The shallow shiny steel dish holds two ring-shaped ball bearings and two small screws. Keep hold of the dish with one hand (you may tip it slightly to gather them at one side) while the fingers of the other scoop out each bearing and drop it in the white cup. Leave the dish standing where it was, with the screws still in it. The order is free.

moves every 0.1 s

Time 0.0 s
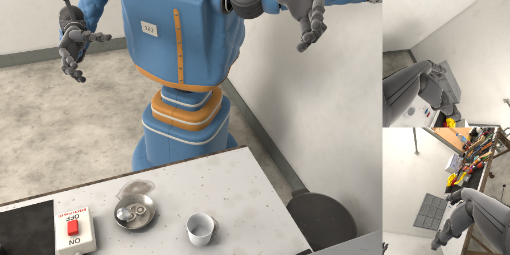C543 R440610436582492444448528420096t517487622i529606624m506607625r482607621e391664532 L541560388441498419425463555096t517513622i529394624m506393625r482393621e617576465

R500499501 L500499502
Lm500502500
Lm500519499r501511502
Lm500544486r504542495
Li500501500m500555464r505563468
Lm500541458r504551450
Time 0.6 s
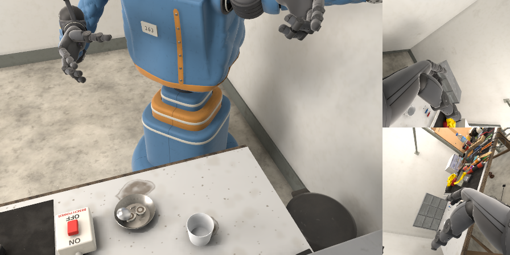C543 R440610436582493444448528420096t517487622i529606624m506607625r482607621e391664532 L541561388441498419425463555075t517513622i529395624m506447600r487450603e617576465

Lm500518470r501523457
hold
Lm500501494r500501493
Lm500500495r500499495
Rm500498500
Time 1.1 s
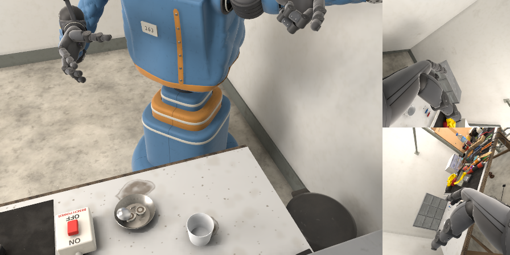C543 R440610436582493444448528420096t517487622i529606624m506607625r482607621e391664532 L541561388441498419425463555070t517513622i529395624m506456576r487460568e617576465

Rm500481499r501490501
Rm500456486r504458495
Ri500499500m500445464r505437468
Rm500459458r503449449
Rm500482470r501478455
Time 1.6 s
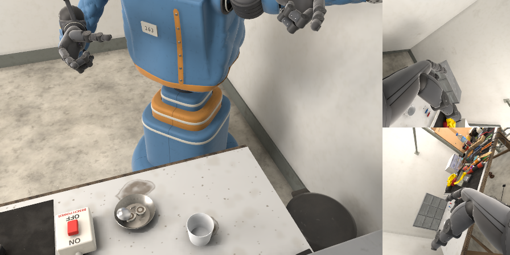C543 R440610436582493444448528420071t517487622i529605624m506546586r487540581e391664532 L541561388441498419425463555071t517513622i529395624m506456575r487460567e617576465

Rr500497477
Rm500499494r500500492
Rm500500495r500500497
R499501501e503504499 L500501501
R499507501e510513498 L499507500e499509496
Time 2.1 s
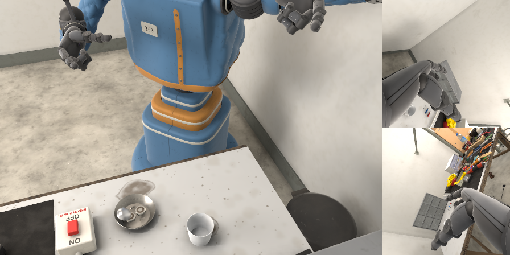C543 R440611436582493444448528420071t517487622i529605624m506544575r487540567e392665532 L541561388441498419425463555071t517513622i529395624m506456575r487460567e617576465

R499515500e514523495 L499514498e498518494
R500521500e514529495 L497523494502500499500e496523491
R499528498501500499500e511530498 L494533490503500498500e495524488
R497532496502500498500e506528501 L493536489503500498500e495524487
R496531495503500499500e501525500 L494532490502500499500e495523488
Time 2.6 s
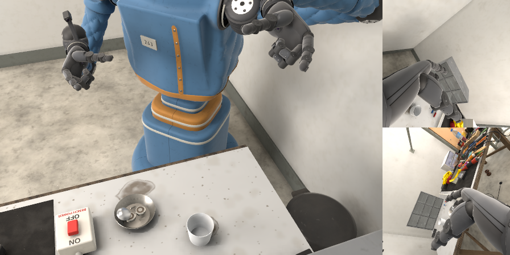C543 R439626434582493444448531420071t517487622i529605624m506544575r487540567e398679531 L538578382441503419424463554071t517513622i529395624m506456575r487460567e615587461

R496528495503500499500e499523498 L495528491502500499500e495521488
R497527496502500499500e499522498 L495527492503500499500e495521488
R497528495502500498500e499523498 L495528492503500499500e494521487
R497530495503500498500e499523498 L495529491502500498500e494522487
R497530495503500499500e499523498 L495529490502500498500e494522487
